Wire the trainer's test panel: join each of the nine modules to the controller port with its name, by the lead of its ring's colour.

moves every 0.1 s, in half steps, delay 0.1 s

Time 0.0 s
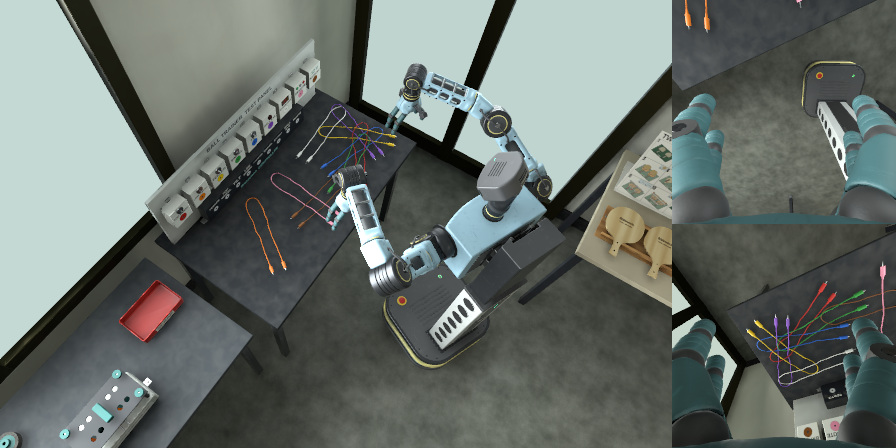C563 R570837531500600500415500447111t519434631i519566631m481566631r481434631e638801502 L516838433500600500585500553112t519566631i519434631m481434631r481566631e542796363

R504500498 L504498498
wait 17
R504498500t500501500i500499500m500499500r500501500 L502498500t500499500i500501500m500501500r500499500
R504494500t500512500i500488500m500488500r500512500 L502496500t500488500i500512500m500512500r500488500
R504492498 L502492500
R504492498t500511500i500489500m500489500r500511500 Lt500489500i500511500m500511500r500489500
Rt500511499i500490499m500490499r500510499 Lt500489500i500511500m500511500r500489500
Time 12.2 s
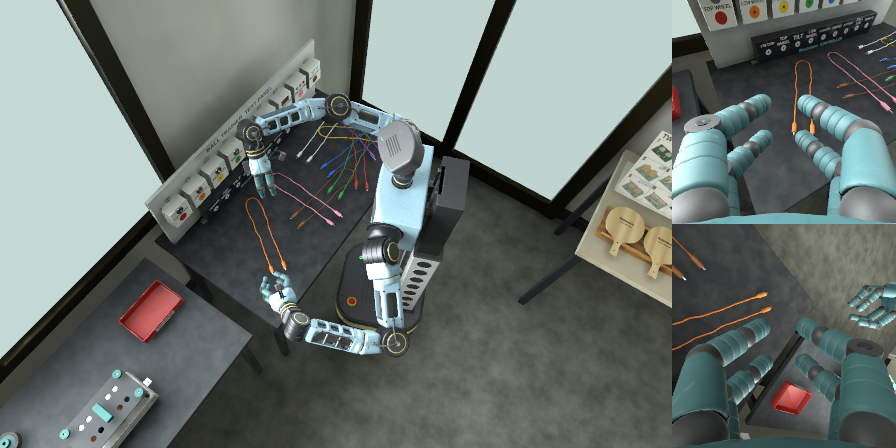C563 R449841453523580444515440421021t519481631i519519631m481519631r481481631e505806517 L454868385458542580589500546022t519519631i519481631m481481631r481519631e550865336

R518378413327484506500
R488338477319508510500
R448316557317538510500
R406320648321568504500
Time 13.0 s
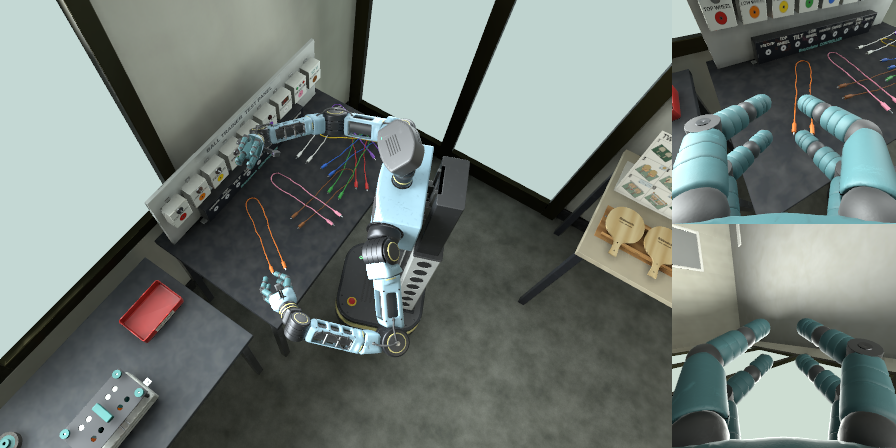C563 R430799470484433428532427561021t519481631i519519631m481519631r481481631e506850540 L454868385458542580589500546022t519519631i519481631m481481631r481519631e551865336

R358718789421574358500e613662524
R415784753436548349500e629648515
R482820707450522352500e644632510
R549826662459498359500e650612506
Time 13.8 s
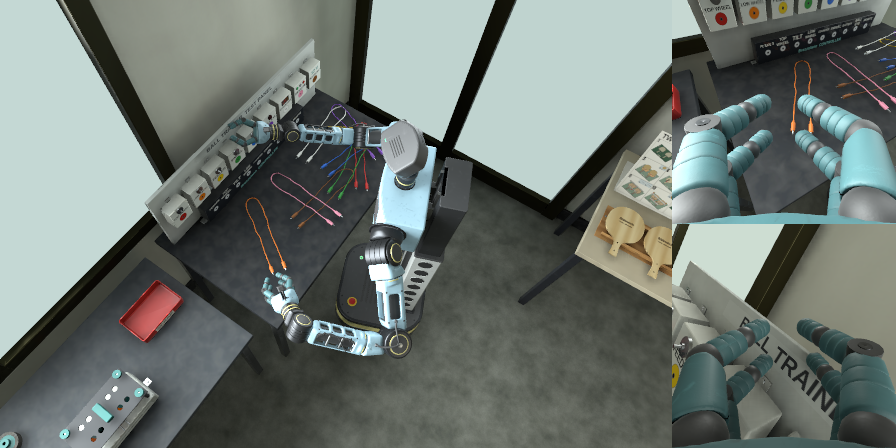C563 R410850525405476478494447585021t519481631i519519631m481529633r481481631e535883547 L455868384458542581589500546022t519519631i519481631m481481631r481519631e551865336

Rm500486496
Rm500487496
Rm500488496
R500508502m500487496
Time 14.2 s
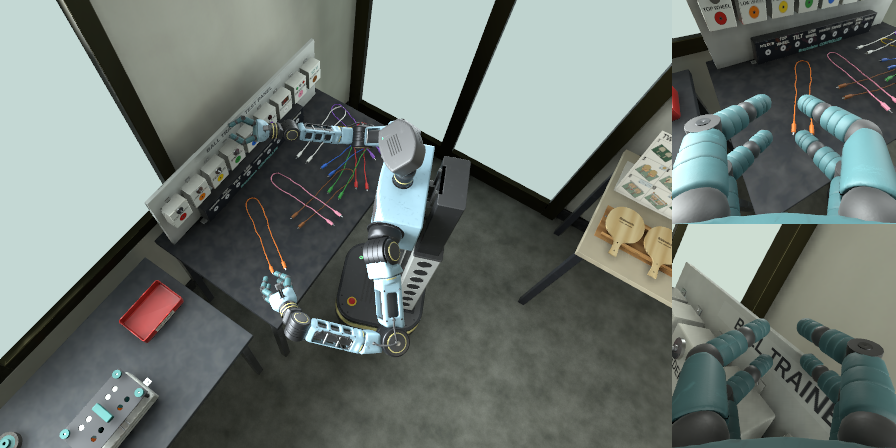C563 R410849526406475478495447585021t519481631i519519631m481523632r481481631e535884548 L454868385458542580589500546022t519519631i519481631m481481631r481519631e550865336

R502522504495498492500m500487496
R507554513492494477500m500486496e518508503
R521602521483486457500e536516506
R544662531476478434500m500483495e559524514
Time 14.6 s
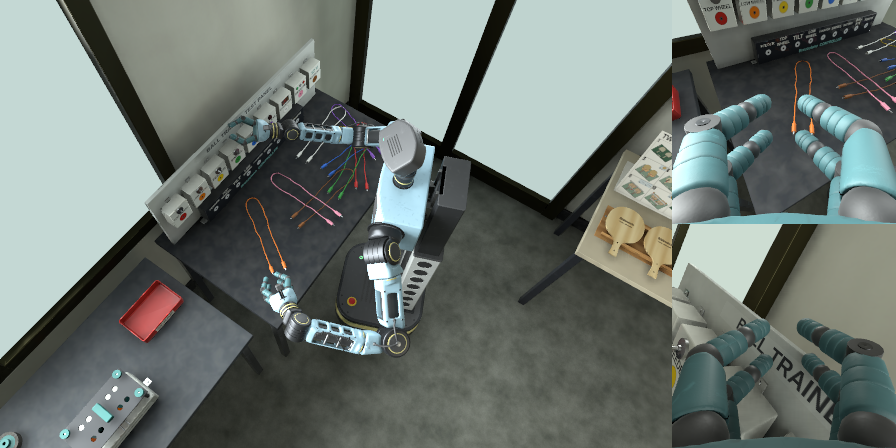C563 R411849525405477477492449585021t519481631i519519631m481527633r481481631e535883548 L454868385458542581589500546022t519519631i519481631m481481631r481519631e550865336

R576722537466466411500m500475493e585532516
R489510517496500500500i500501500m500465490r500499500 B500500500
Rm500463488
Rm500462486
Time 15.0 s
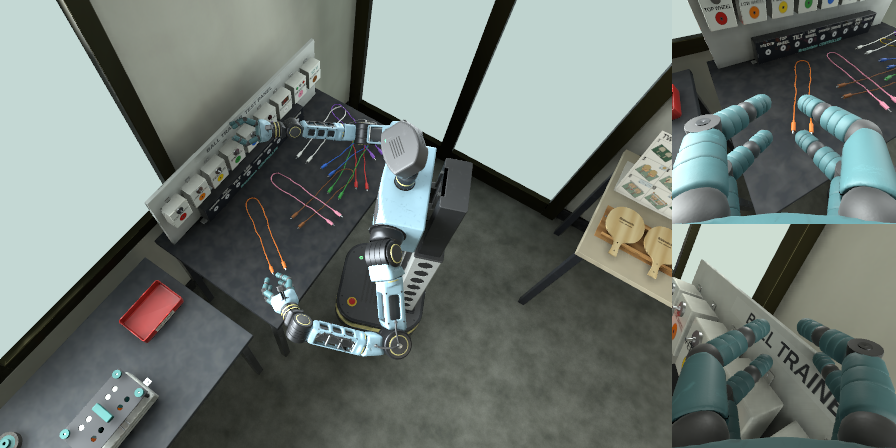C563 R412850525406480474488447584022t519481631i519519631m481534634r481481631e536882551 L455868384458542580589500546022t519519631i519481631m481481631r481519631e550865336

Rm500464486
Rm500466485
R496524502493500489500m500465485
R499540516493500483500m500464484
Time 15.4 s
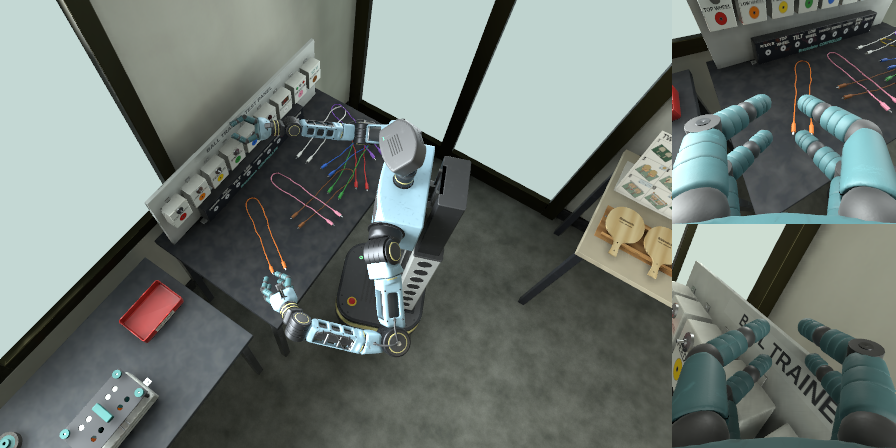C563 R412849527406479475489447584022t519481631i519520631m481528632r481480631e536882551 L454868385458542580589500546022t519519631i519481631m481481631r481519631e550865336

R505576542492498469500m500463483e522512499
R519626579489496449500m500463483e541512513
R546684621485492429500m500461482e565518520
R493506514496500500500t500499500 B500500500
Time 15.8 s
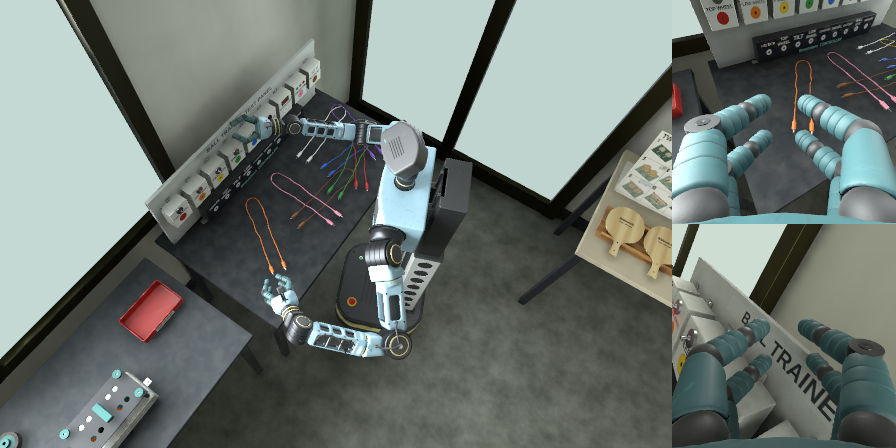C563 R412849527405483474486447583022t519481631i519520631m481529633r481480631e536881551 L455868383458541581589500547022t519519631i519481631m481481631r481519631e551865336

Rm500460481
Rm500461480
hold
hold
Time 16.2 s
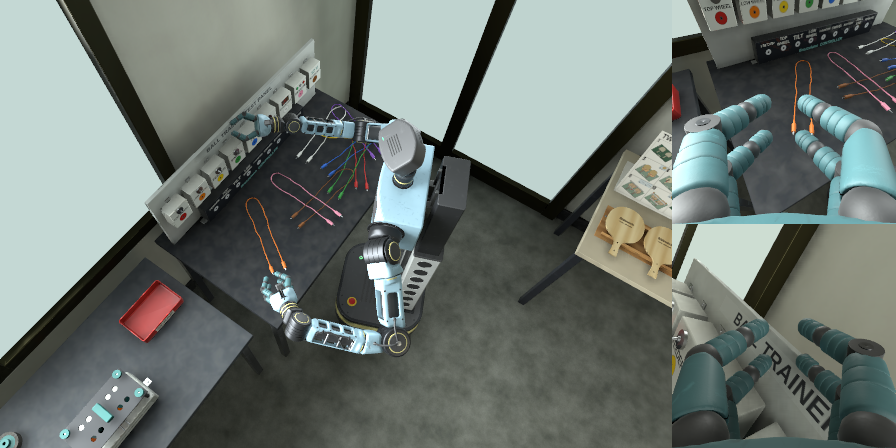C563 R411848529406480474488446583023t519480631i519520631m481518631r481480631e536881552 L454868385458542580589500546022t519519631i519481631m481481631r481519631e551865336

R500504494
R507490490496498494500
R527466480m500493496
R556458466m500521511
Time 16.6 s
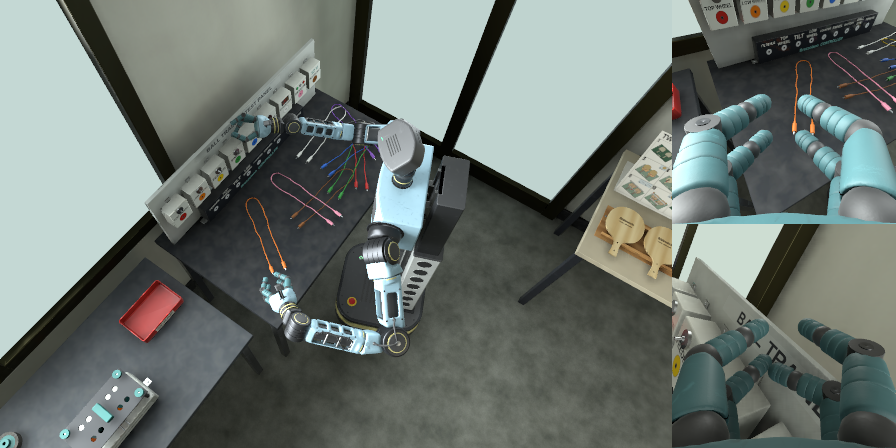C563 R411848528405482473486447584023t519480631i519520631m481491616r481480631e536882550 L453868385458542580589500546022t519519631i519481631m481481631r481519631e551865336

R591464454m500527514
R616478452m500522510
R633492453
R643502458m500506502
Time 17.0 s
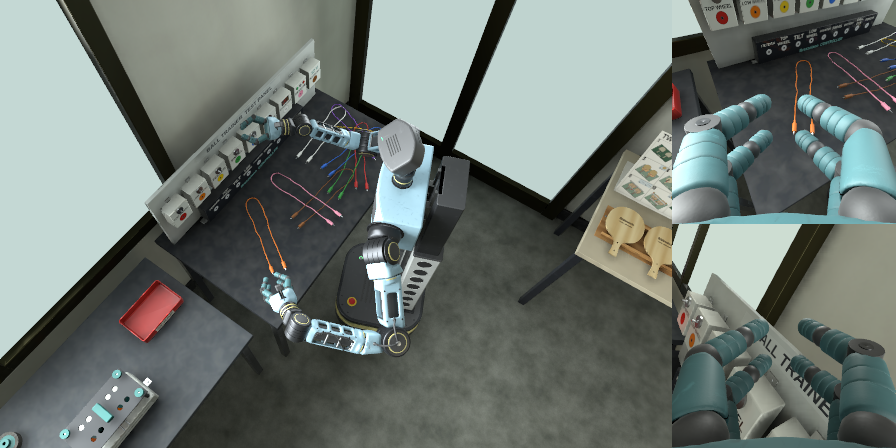C563 R424843521405483473486448584023t519480631i519520631m481516630r481480631e541890543 L454868385458542580589500546022t519519631i519481631m481481631r481519631e551865336

R647510464
R646518472
R629522483
R607524491
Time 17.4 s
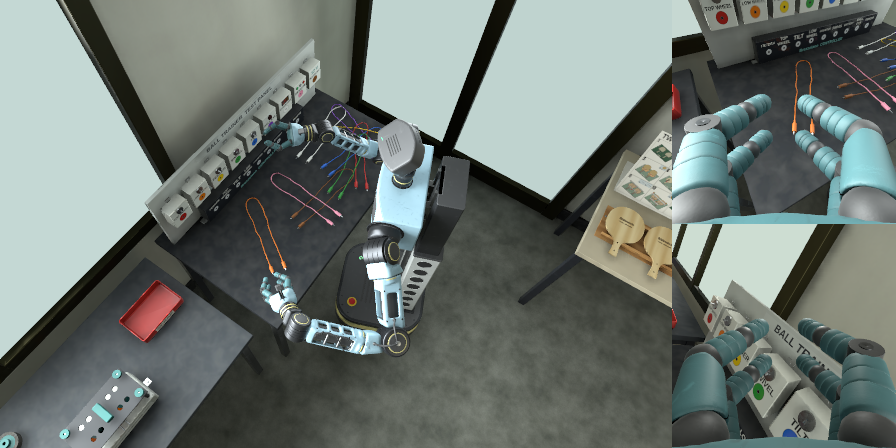C563 R446845516405483474486448584023t519480631i519520631m481519631r481480631e559897537 L454868385458542580589500546022t519519631i519481631m481481631r481519631e551865336

R571518495
hold
R516506497
hold
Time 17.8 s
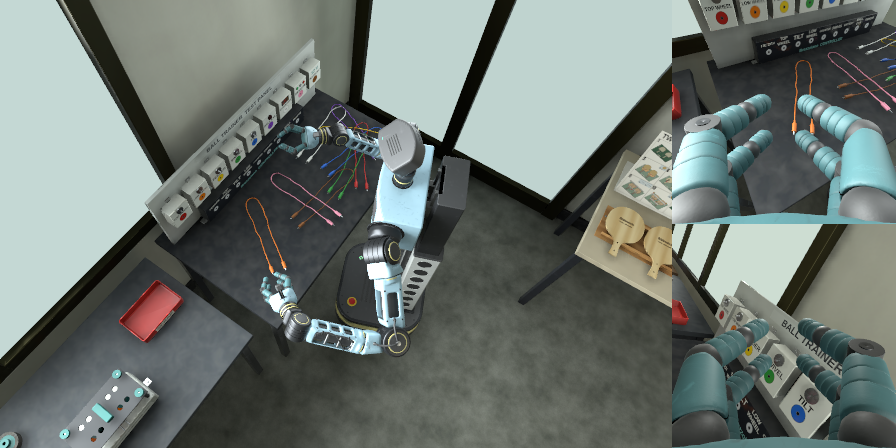C563 R457848515405483474486448584023t519480631i519520631m481519631r481480631e573898537 L454868385458542580589500546022t519519631i519481631m481481631r481519631e551865336

hold
hold
R509516519498498496500t500501500i500498500m500498500r500502500
R516536537495496490500i500499500m500499500r500501500
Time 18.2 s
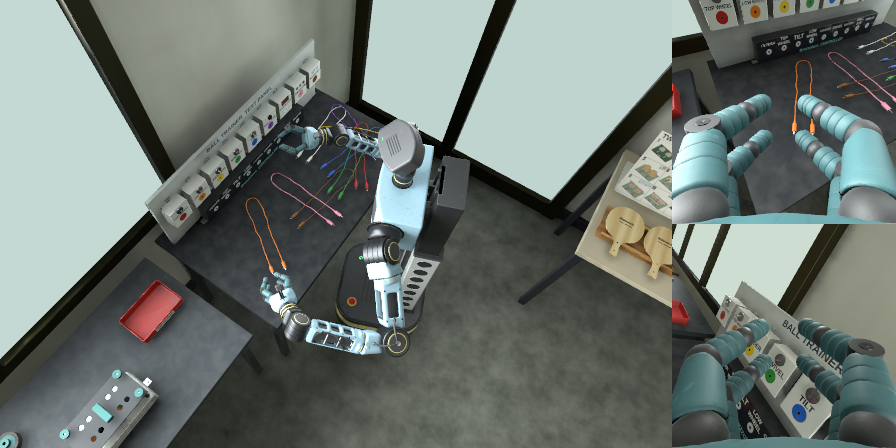C563 R457848515405483473486448584023t519480631i519520631m481519631r481480631e574897537 L454868385458542580589500546022t519519631i519481631m481481631r481519631e551865336

R524558560493494480500
R529572576490492471500
R530576582491492461500m500501500
R529576580493490455500
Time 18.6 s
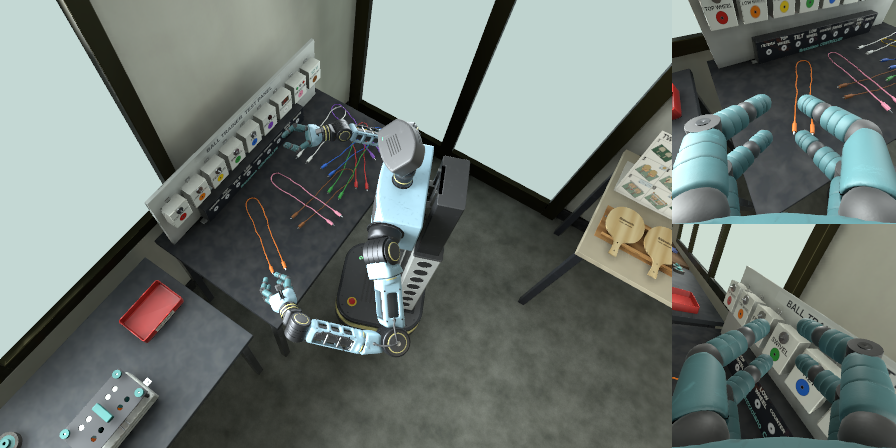C563 R460857523405492471478453585021t519481631i519519631m481519631r481481631e582891547 L454868385458542580589500546022t519519631i519481631m481481631r481519631e551865336

R525570576495488452500
R523568572497486452500
R521568572497484452500e511434549
R523570574497480454500
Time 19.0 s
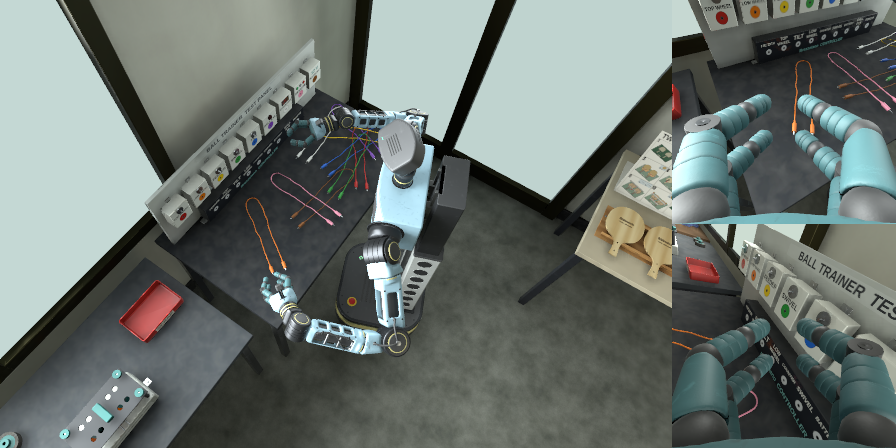C563 R464869535408515464461463584021t519481631i519519631m481519631r481481631e589876561 L454868385458542580589500546022t519519631i519481631m481481631r481519631e551865336

R525574578495474460500
R529578582490468465500
R530582586486462473500
R532586586481458479500
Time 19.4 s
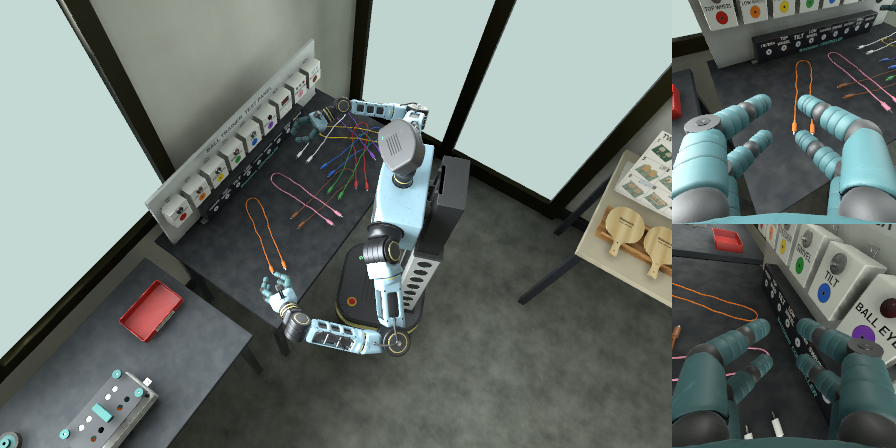C563 R468882547419533452443476579021t519481631i519519631m481519631r481481631e589872565 L454868385458542580589500546022t519519631i519481631m481481631r481519631e551865336

R534590589477458484500
R534592591475458488500
R530600584477462488500
R525606572481466489500
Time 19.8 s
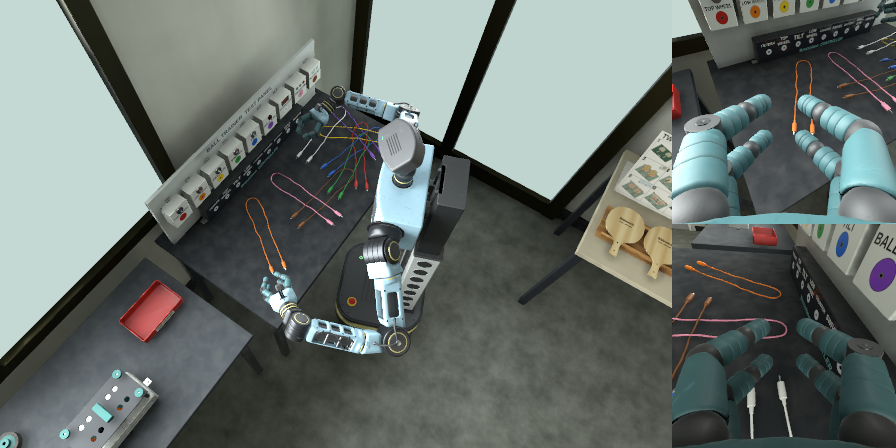C563 R473896560435532431425490566021t519481631i519519631m481519631r481481631e580875566 L454868385458542580589500547022t519519631i519481631m481481631r481519631e551865336

R513600543487474489500
R501588516493480489500
R496560498
hold
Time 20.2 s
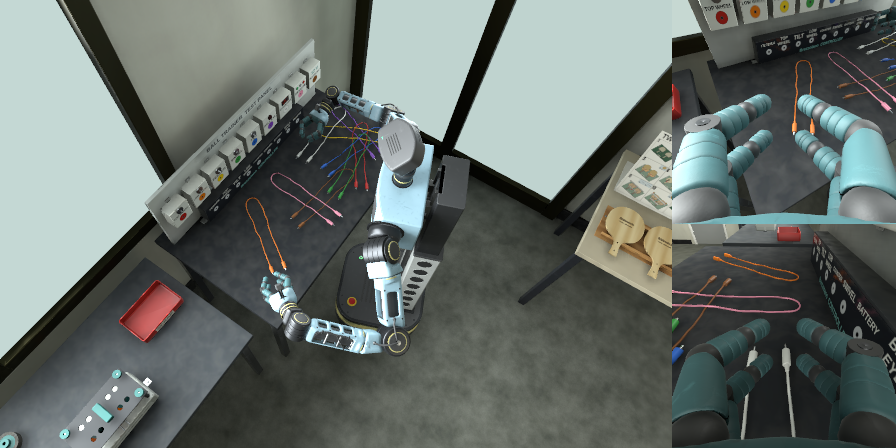C563 R475911567447529420417499555021t519481631i519519631m481519631r481481631e565877566 L454868385458542580589500547022t519519631i519481631m481481631r481519631e551865336

hold
R500504498
hold
hold
hold
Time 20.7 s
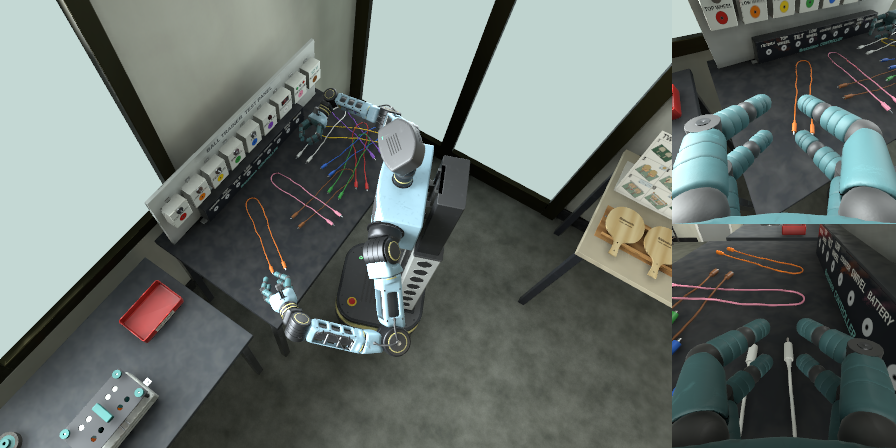C563 R475914567449530420416500554021t519481631i519519631m481519631r481481631e561877565 L454868385458542580589500546022t519519631i519481631m481481631r481519631e551865336

hold
hold
R500500498
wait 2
R494512494t500503499i500495499m500495499r500505499
R487526489500498500500t500509497i500485495m500485495r500515495
R481538485t500504499i500493498m500493498r500507498
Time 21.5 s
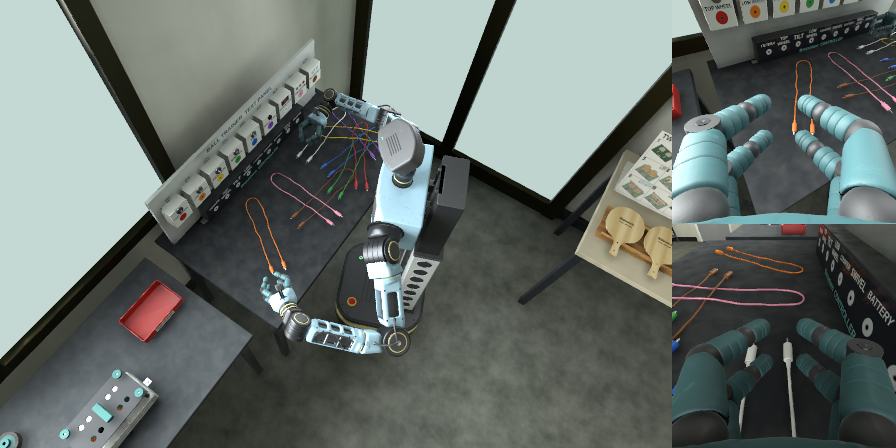C563 R474914566449530420416500554020t519481631i519518631m481519631r481482631e561877565 L454868385458542580589500546022t519519631i519481631m481481631r481519631e551865336

R479544481502498498500t500510497i500485494m500485494r500515494
R483542481502498498500t500496502i500507503m500506503r500493503
R487538481i500509503m500508503r500491503
R491530485t500494502
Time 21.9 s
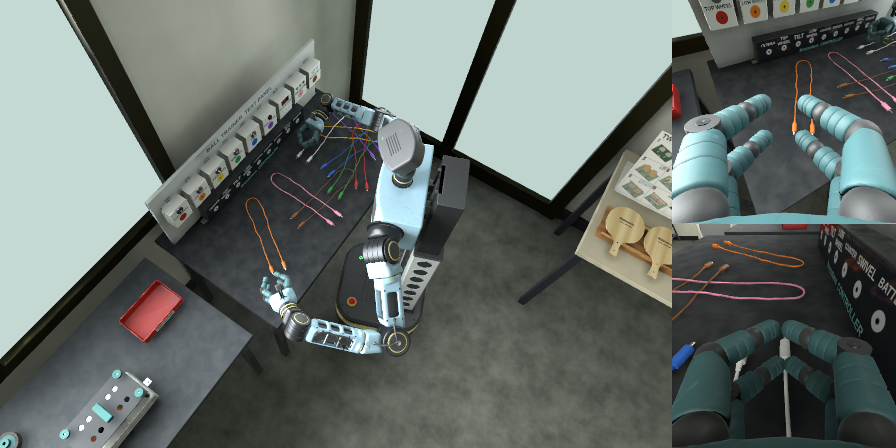C563 R471920564450531419415500553000t519489629i519506628m481508628r481493628e555879563 L454868385458542580589500547022t519519631i519481631m481481631r481519631e551865336

R495524488
R496516494
hold
hold
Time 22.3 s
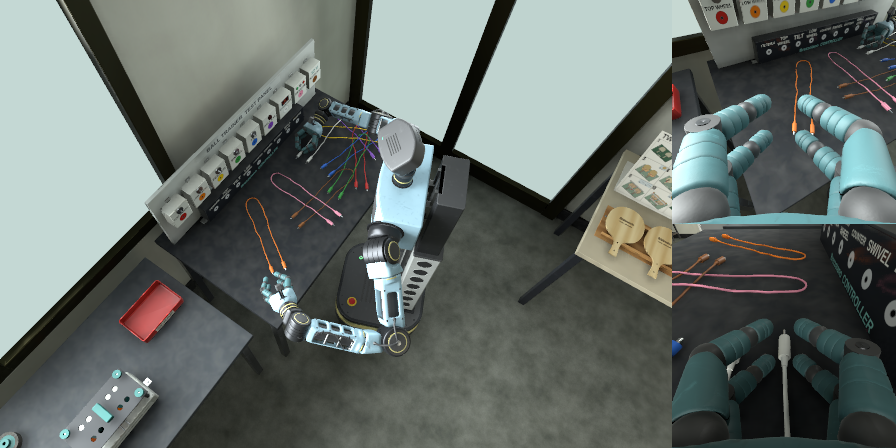C563 R470924562450531419415500552016t519483631i519516631m481516631r481484631e552880561 L454868385458542580589500546022t519519631i519481631m481481631r481519631e551865336

hold
hold
R502500500
R502502500
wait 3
Rt500504500i500495500m500496500r500505500
hold
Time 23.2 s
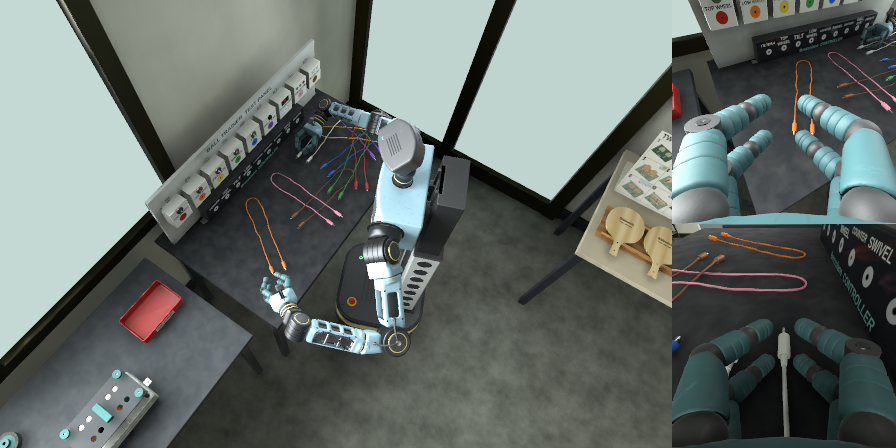C563 R470925562450531419415500552017t519483631i519517631m481517631r481483631e552880561 L454868385458542580589500546022t519519631i519481631m481481631r481519631e551865336

Rt500504500i500495500m500495500r500505500
Rt500504500i500495500m500494500r500506500
Rt500504500i500495500m500494500r500506500
Rt500504500i500495500m500494499r500506499
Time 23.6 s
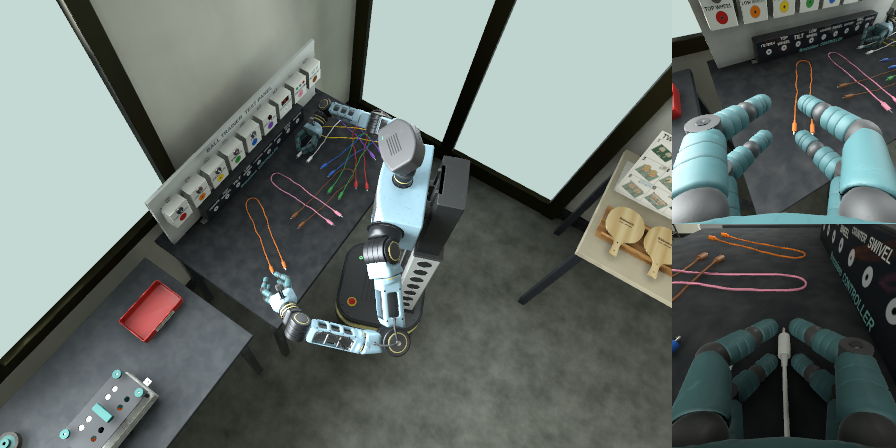C563 R470925562450531419415500553007t519488631i519511631m481514632r481487632e552880561 L454868385458542580589500546022t519519631i519481631m481481631r481519631e551865336

Rt500504500i500495500m500493499r500507499
R502504498t500504500i500496500m500493499r500506499
Rt500501500i500499500m500497499r500502499
Rt500505497i500491495m500489495r500510495
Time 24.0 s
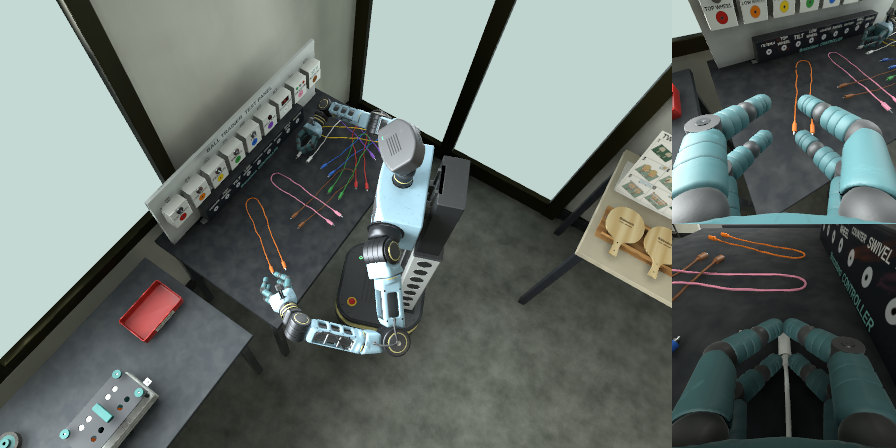C563 R470925562450531419415500553000t519493631i519507631m481511632r481491632e552880561 L454868385458542580589500546022t519519631i519481631m481481631r481519631e551865336

Rt500507496i500488493m500486493r500513493
Rt500508496i500486493m500483492r500515493
Rt500514493i500478487m500474486r500524487
Rt500521488i500469478m500465477r500533478
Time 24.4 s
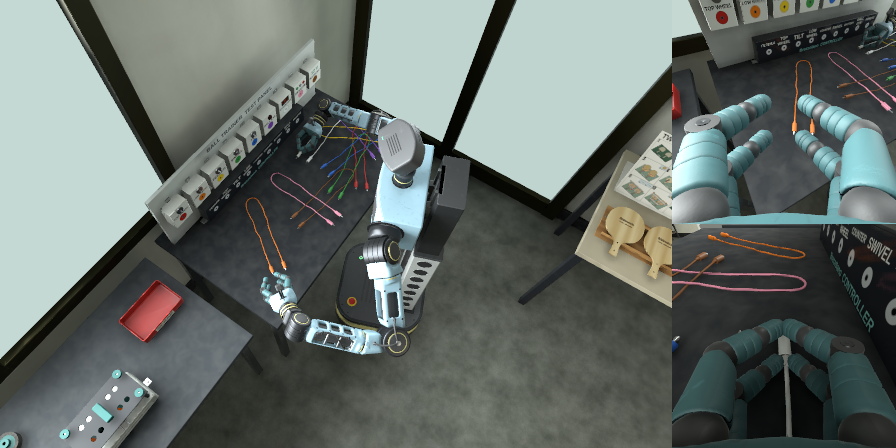C563 R470925562450531419415500553000t519494630i519505630m481510631r481493631e552880561 L454868385458542580589500546022t519519631i519481631m481481631r481519631e551865336

hold
hold
hold
R502480500500502500500
